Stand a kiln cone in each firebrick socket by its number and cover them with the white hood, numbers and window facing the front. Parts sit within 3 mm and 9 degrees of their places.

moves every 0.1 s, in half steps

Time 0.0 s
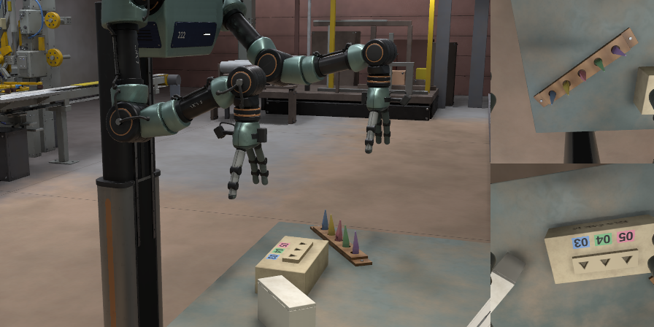C512 R503584603500600500542500591126t500425646i512574647m488574647e434552631 L588570664500600500458500409126t500575645i512426647m488426647e523524709

R498498502 L498498502
B500504505
B500513517
B499525533
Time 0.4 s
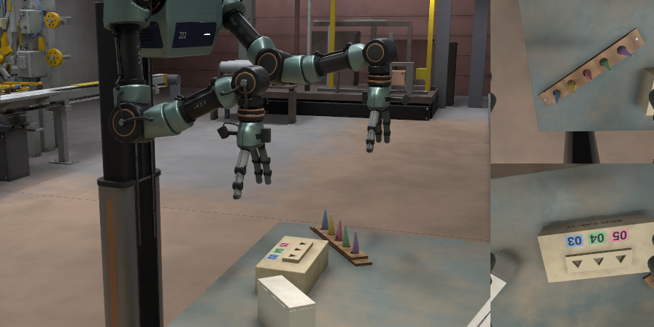C512 R507584606500600501540499592126t500425646i512574647m488574647e436552633 L589570670500600501460501408126t500575645i512426647m488426647e523523713

B498536549
B496546562
B496552569
B495554572
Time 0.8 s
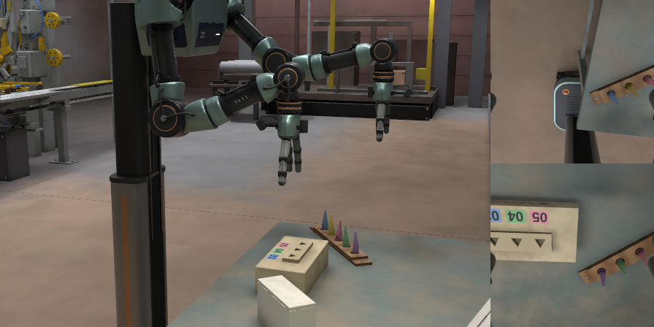C512 R532584641500600500522500597126t500425646i512574647m488574647e455552651 L601571718500600500478500403126t500575645i512426647m488426647e527524744

B496551570
B496545563
B497537551
L495496491 B498526536
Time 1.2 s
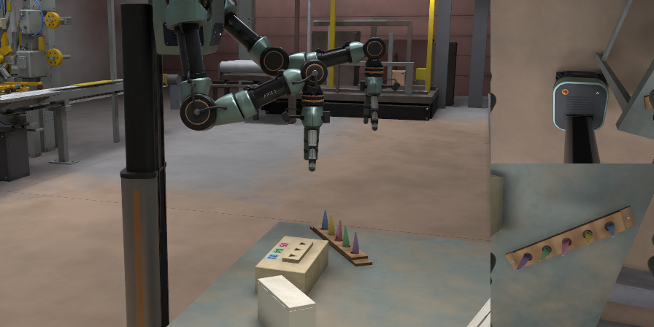C512 R547583675500600500505500600126t500425646i512574647m488574647e471552672 L602570763500600499495499400126t500575645i512426647m488426647e525524777

B499514520
hold
hold
hold
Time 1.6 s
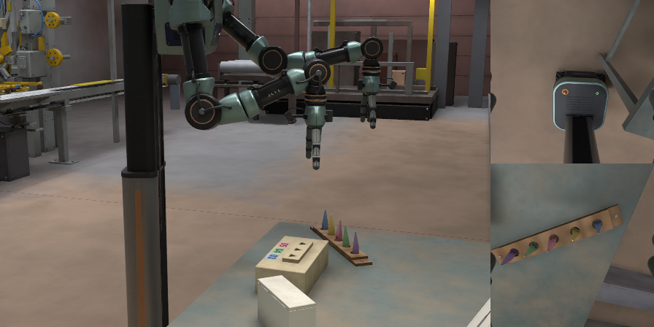C512 R549584678500600500503500600126t500425646i512574647m488574647e474552677 L602570767500600500497500400126t500575645i512426647m488426647e525523784

hold
hold
hold
hold
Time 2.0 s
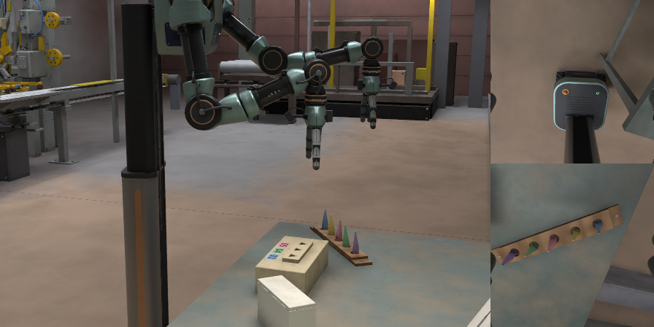C512 R549584678500600500503500600126t500425646i512574647m488574647e474552677 L602570768500600500497500400126t500575645i512426647m488426647e525524783

hold
hold
R505508493502514500500t500505500i500495500m500495500
R512516490504528501500t500512500i500488500m500488500
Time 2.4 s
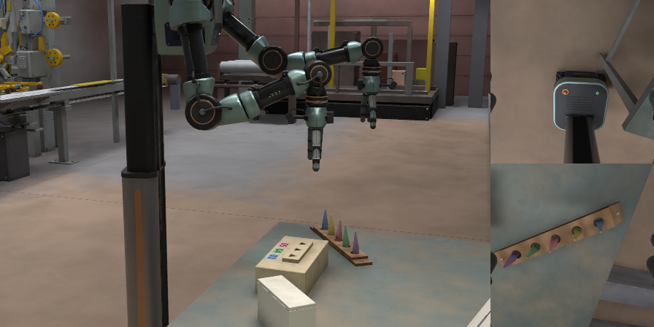C512 R550585677500600501510499599126t500428646i512571647m488571647e474551676 L602570767500600500497500400126t500575645i512426647m488426647e525524784

R519526482506546503500 L497498504
R525534477508558503500t500510499i500490499m500490499
R530542472510568501500t500507500i500489500m500489500
R532542472510574501500t500506500i500489500m500489500
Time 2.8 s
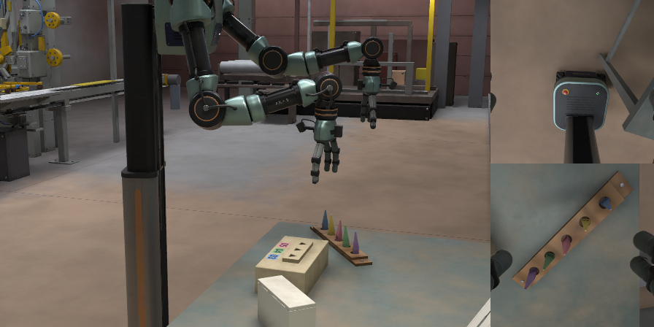C512 R556593672499600507551494586099t500441646i512556647m488556647e477550669 L602570768500600500497500400126t500575645i512426647m488426647e525524784

R528538474510576501500t500506500i500488500m500488500
R522534477510574503500t500506500i500489500m500489500
R519538480510570501500t500507500i500488500m500488500
R521544483508560501500t500508500i500488500m500488500
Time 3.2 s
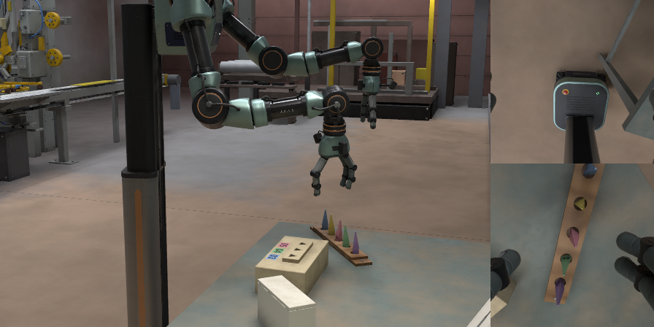C512 R561602667503599514587491548078t500448646i512543647m488543647e480547664 L602570768500600500497500400126t500575645i512426647m488426647e524524784

R518560484504538501500t500509500i500488500m500488500
R516570488t500509500i500488500m500488500
R507562493t500509500i500488500m500488500
R502544498t500509500i500488500m500488500
